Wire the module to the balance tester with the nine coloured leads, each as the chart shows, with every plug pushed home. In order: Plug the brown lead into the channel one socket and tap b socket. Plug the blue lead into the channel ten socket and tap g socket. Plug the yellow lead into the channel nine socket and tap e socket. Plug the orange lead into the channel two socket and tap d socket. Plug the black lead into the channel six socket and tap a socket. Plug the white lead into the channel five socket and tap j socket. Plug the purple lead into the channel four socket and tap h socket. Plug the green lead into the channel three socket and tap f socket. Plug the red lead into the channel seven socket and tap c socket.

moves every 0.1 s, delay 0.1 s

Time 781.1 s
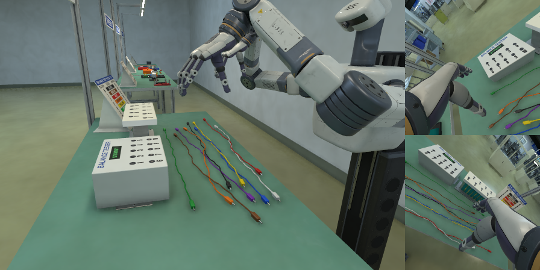C519 R530528531500600500403500477096t515488623i521606624m504606625r487607622l472604602e564538594 L501525414500600500597500524096t515512623i521394624m504394625r487393622l472396602e570525370

hold
R500498500 L500498500
R500494500e500494500 L500494500e500494500
R500488500e501488500 L500488500e500488500
R500482500e501482501 L500482500e500482500
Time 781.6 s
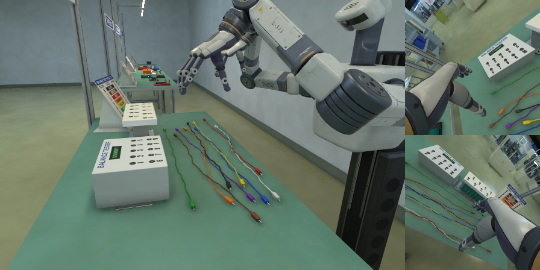C519 R530526531500600500403500477096t515488623i521606624m504606625r487607622l472604602e564537594 L500523414500600500597500523096t515512623i521394624m504394625r487393622l472396602e570524370

R501477500e498479499 L500477500e500478501
R500475500e497478497 L500475500e500477501
R500476500e498478498 L500476500e500477501
R500481500e500481500 L500481500e500481500
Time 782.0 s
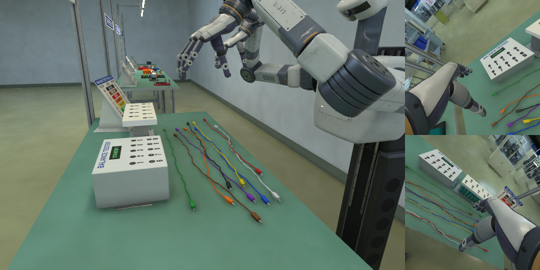C519 R530517531500600500403500477096t515488623i521606624m504606625r487607622l472604602e563529593 L501514414500600500597500523096t515512623i521394624m504394625r487393622l472396602e570516371

R500482500e500481500 L500481500e500482500
R500481500e500481500 L500481500e500482500
R500482500e500482500 L500482500e500482500
R500483500e500483500 L500483500e500483500
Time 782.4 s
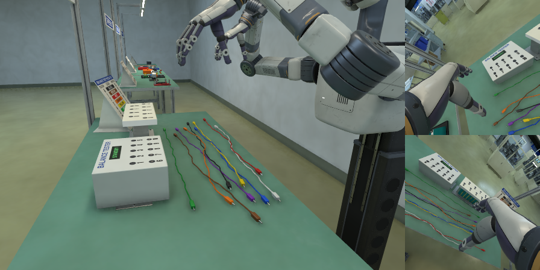C519 R530509531500600500403500477096t515488623i521606624m504606625r487607622l472604602e563521593 L501506414500600500597500523096t515512623i521394624m504394625r487393622l472396602e570508371

R500484500e500483500 L500484500e500483499
R500479500e500479500 L500479500e500479500
R500480500e500480500 L500481500e500480500
R500481500e500481500 L500481500e500481500
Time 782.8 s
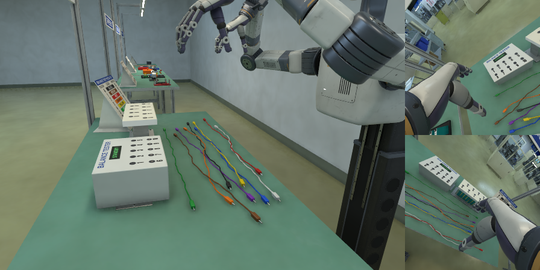C519 R530501531500600500403500477096t515488623i521606624m504606625r487607622l472604602e563514593 L500498414500600500597500524096t515512623i521394624m504394625r487393622l472396602e570501371

R500481500e500481500 L500482500e500481500
R499482500e500482500 L500482500e500482500
R500484500e500484500 L500484500e500484500
R500484500e500484500 L500484500e500484500
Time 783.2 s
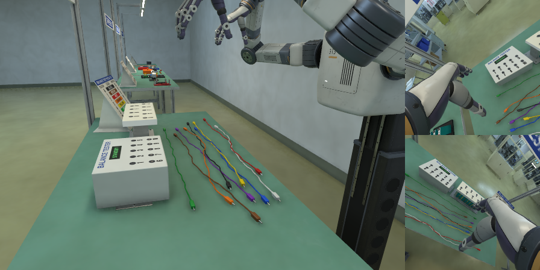C519 R530494531500600500403500477096t515488623i521606624m504606625r487607622l472604602e563506593 L501491414500600500597500524096t515512623i521394624m504394625r487393622l472396602e570493371

R500483500e500483500 L500482500e500483500
R500482500e500482500 L500482500e500482500
R500482500e500481500 L500482500e500482500
R500483500e500483500 L500483500e500483500
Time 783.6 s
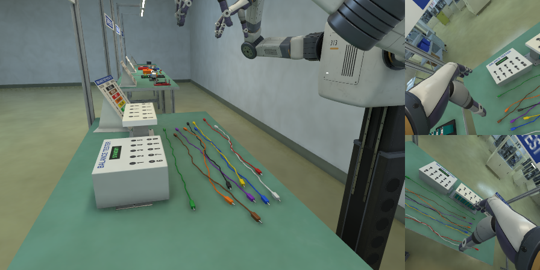C519 R530487531500600500403500477096t515488623i521606624m504606625r487607622l472604602e563499593 L501484414500600500597500523096t515512623i521394624m504394625r487393622l472396602e570486371

R500485500e501485500 L500485500e500485499
R500489500e504485503 L500489500e500486498
R500494500 L500494500
hold
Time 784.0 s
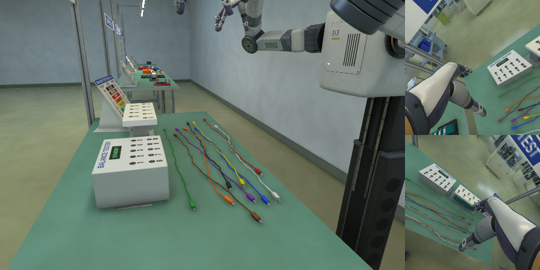C519 R530481531500600500403500477096t515488623i521606624m504606625r487607622l472604602e564492594 L501478414500600500597500524096t515512623i521394624m504394625r487393622l472396602e570479370

L500500500
hold
hold
hold
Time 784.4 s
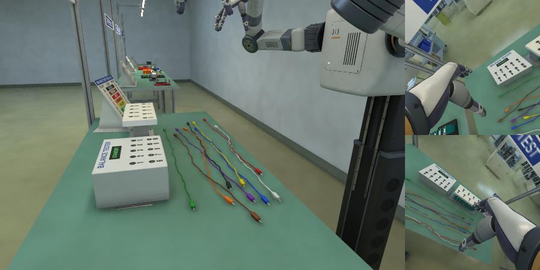C519 R530481531500600500403500477096t515488623i521606624m504606625r487607622l472604602e564492594 L501479414500600500597500524096t515512623i521394624m504394625r487393622l472396602e570479370

B500497500
B500489500
B500476500
B500481501
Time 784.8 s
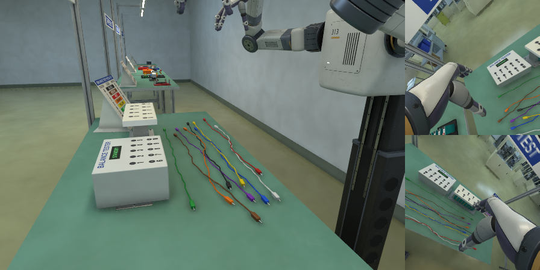C519 R530481532500600500403500477096t515488623i521606624m504606625r487607622l472604602e564492595 L500478416500600501597500524096t515512623i521394624m504394625r487393622l472396602e570479372

R498502507
hold
B500502501
hold
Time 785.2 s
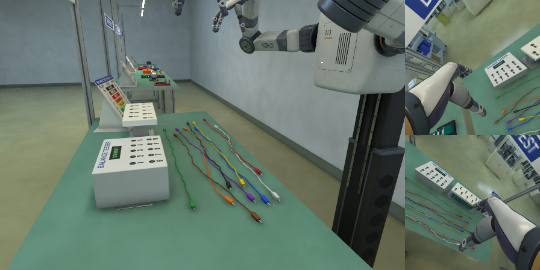C519 R528481539500600499403500477096t515488623i521606624m504606625r487607622l472604602e563492600 L499478422500600499597500524096t515512623i521394624m504394625r487393622l472396602e568479377

B500501502
hold
hold
hold
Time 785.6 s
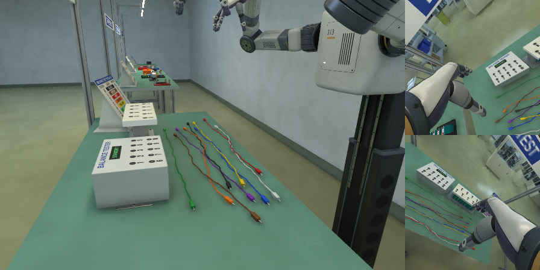C519 R528481537500600500403500476096t515488623i521606624m504606625r487607622l472604602e562492599 L499478420500600500597500524096t515512623i521394624m504394625r487393622l472396602e569479376

hold
hold
hold
hold
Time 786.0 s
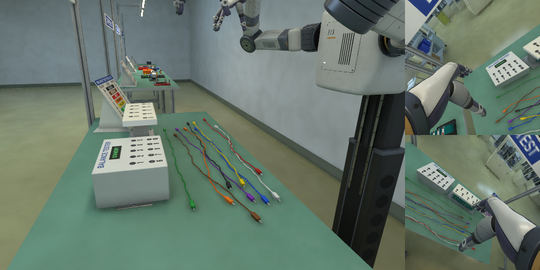C519 R528481536500600500403500476096t515488623i521606624m504606625r487607622l472604602e562492600 L500478419500600500597500524096t515512623i521394624m504394625r487393622l472396602e569479376

hold
Lm500503500
Li498500500m500520498r500513502l500503502
Li496500500m500547483r501546492l502524507
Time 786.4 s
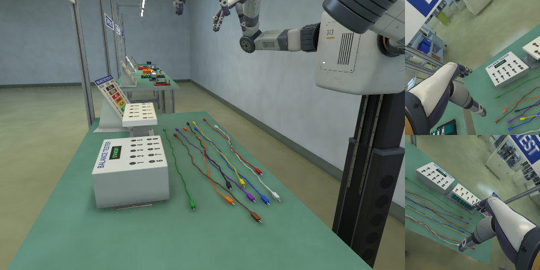C519 R528481537500600500403500476096t515488623i521606624m504606625r487607622l472604602e562492600 L499478420500600500597500524096t515512623i521394624m504395625r487393622l472396602e569479376

Li495500500m502556459r502562468l506556494
Li496500500m502541454r502552450l507562465
Lm502517466r501522455l505540454
Lr501505476l502511463
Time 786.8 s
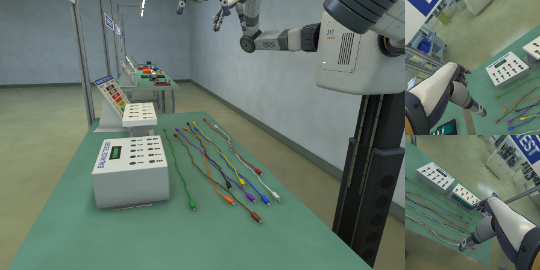C519 R528481537500600500403500476096t515488623i521606624m504606625r487607622l472604602e562492599 L500478420500600500597500524072t515512623i516395624m506455583r490459584l478459586e569479376

Lm500501495l500500487
Lr501500498l501500497
Rm500497500 Lr500500498l500500498
Ri498500500m500480498r500487501l500497502 Lr500500498l501500498
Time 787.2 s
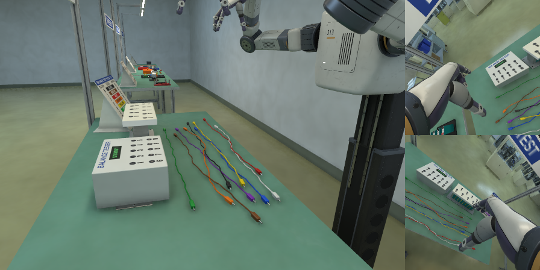C519 R528481536500600500403500476096t515488623i521606624m504606625r487607622l472604602e562492600 L500478419500600500597500524072t515512623i515395624m506457575r490460569l479462563e569479376

Ri496500500m500453483r500460494l502476507 Lr500500498
Ri495500500m502444459r502439468l506444494 Lr500500498l500499499
Ri496500500m502459454r503448450l507438465
Rm502483466r502474452l504460454
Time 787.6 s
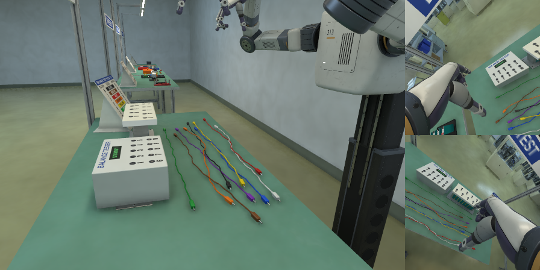C519 R528481537500600500403500476076t515488623i517605624m505552598r488554605l475563606e562492600 L500478420500600500597500524072t515512623i515395624m506457574r490460567l479461560e569479376

Rr501494473l502489463
Rm500499495l500500487
Rl501500497
R500501499m500500499r500500499l501500498
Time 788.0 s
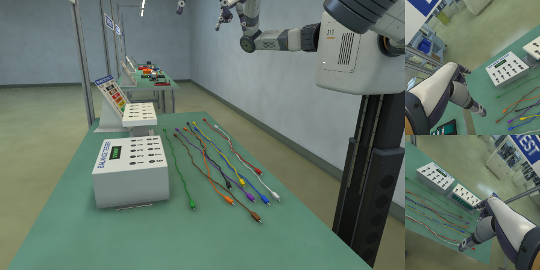C519 R528481536500600500403500476072t515488623i515605624m506544575r490540567l478538562e562492599 L500478420500600500597500524072t515512623i515395624m506457574r490460566l479461560e569479376

R500503497498500498500l500501497
R499506493496500496500
R498509488493501493500e501501501
R498512483491502490500e502499502
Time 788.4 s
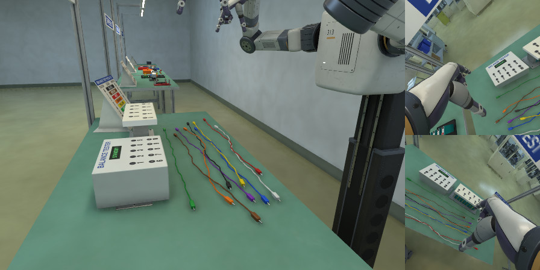C519 R528483534504600496403503476072t515488623i515605624m506544574r490540566l478539560e562492599 L500478420500600500597500524072t515512623i515395624m506457574r490460566l479461560e569479376

R499516479488503487500l501500500e502501501
R499519475485504484500e502503501
R500521472483506480500e503506503
R501522470481509476500e503504502
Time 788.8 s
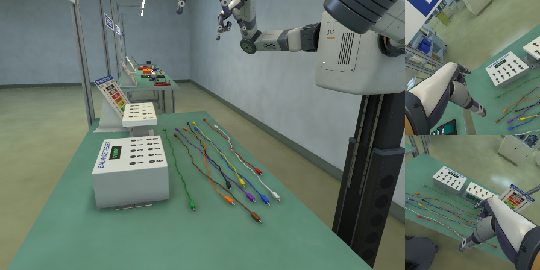C519 R528489524523595478404518479072t515488623i515605624m506544574r490540566l479539560e563493600 L500478419500600500597500524072t515512623i515395624m506457574r490460566l479461560e569479376

R501523467479512472500e503506502
R500522466477516467500e505506504
R498521465476520462500e505505503
R494520467476524458500e505508503
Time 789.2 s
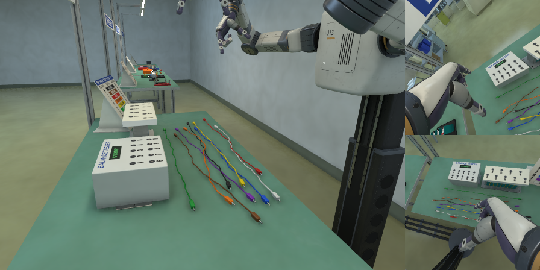C519 R530497510551567446416552486072t515488623i515605624m506544574r490540566l479539560e564495600 L500478419500600500597500524072t515512623i515395624m506457574r490460566l479461560e569479376

R488521470477529453500e505507502
R480524475479534447500e507509504
R471527481480538443500e508506505
R463532489482541441500e508506505
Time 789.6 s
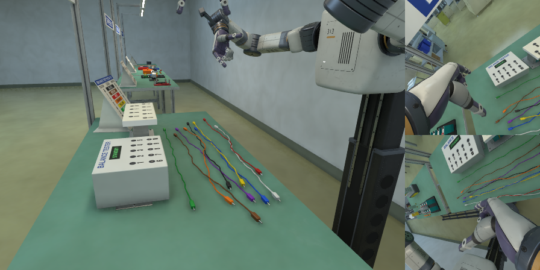C519 R524504496546509412463592490072t515488623i515605624m506544574r490540566l479539560e565498601 L500478419500600500597500524072t515512623i515395624m506457574r490460566l479461560e569478376

R456536498485543440500e507506504
R453543507486544439500e508507504
R453552515486545439500e508507504
R457554519486545441500
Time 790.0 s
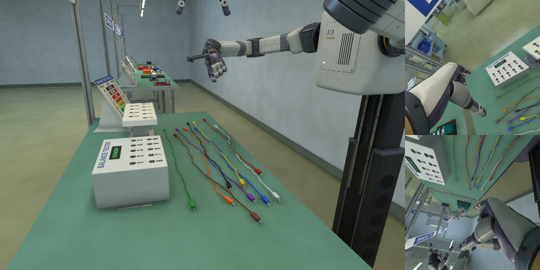C519 R504518496478476406534589469072t515488623i515605624m506544574r490540566l479539560e568501603 L499478420500600500597500524072t515512623i515395624m506457574r490460566l479461560e569479376

R463546517485544448500
R468531514484541459500
R470518514485538470500
R470511518486536477500
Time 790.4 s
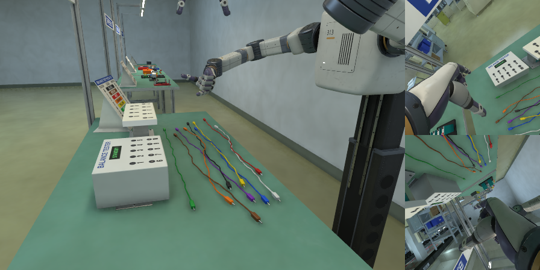C519 R488535503423492436552550431072t515488623i515605624m506544574r490540566l479539560e570504604 L499478420500600500597500524072t515512623i515395624m506457574r490460566l479461560e569479376

R472510522486536479500
R476512526486535481500
R482514529486535482500e501507499
R488516531486534482500e501506499
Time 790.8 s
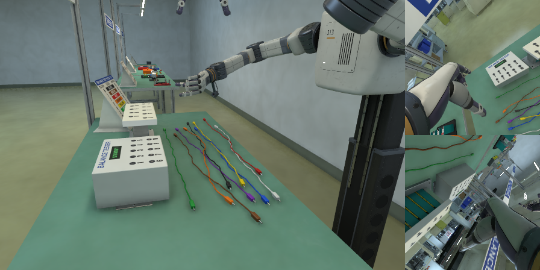C519 R475542515402515486517518403072t515488623i515605624m506544574r490540566l479539560e571506603 L499478419500600500597500524072t515512623i515395624m506457574r490460566l479461560e569479376

R493515531486534484500e500504499
R498519531487532484500e501506499
R503519531488531486500e501506499
R507520531489530487500
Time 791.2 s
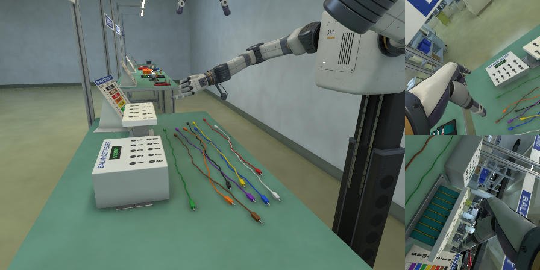C519 R473550529411539525473500404072t515488623i515605624m506544574r490540566l479539560e571508603 L500478419500600500597500524072t515512623i515395624m506457574r490460566l479461560e569479376

R510519529491529489500
R513517527492527490500
R515516525492525491500
R517514523493523492500
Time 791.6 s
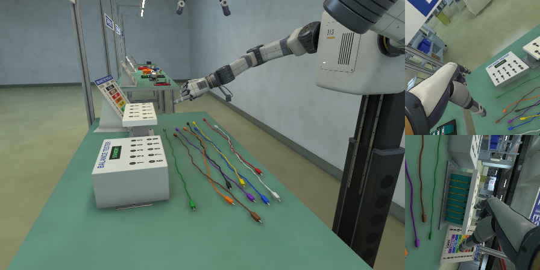C519 R478558542434557549438496422072t515488623i515605624m506544574r490540566l479539560e571511603 L499478420500600500597500524072t515512623i515395624m506457574r490460566l479461560e569479376

R517513521495522493500
R516510518496519495500
R515509515497517495500
R514507513498515496500
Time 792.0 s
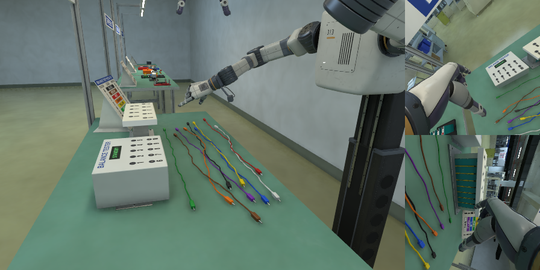C519 R485564551456566561418497443072t515488623i515605624m506544574r490540566l479539560e572512603 L500478420500600500597500524072t515512623i515395624m506457574r490460566l479461560e569479376

R512506510498512497500
R510505508499509498500
R507503507500507498500
R504502504
